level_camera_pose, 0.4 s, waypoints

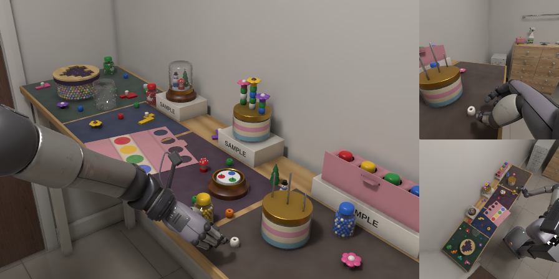R 22 565 672, 64 68 37, 50 0 -87, 13, tips 13 21 105, 13 57 106, 5 37 63, -9 34 56. Base. Camera 609, 0 47 88, 100 -1 0
R505641418564568537550500413013t500500500i500500500m500500500r500500500 B500500500

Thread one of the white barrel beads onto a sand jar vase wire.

R512648422564568537550500413013i500501500r500500499
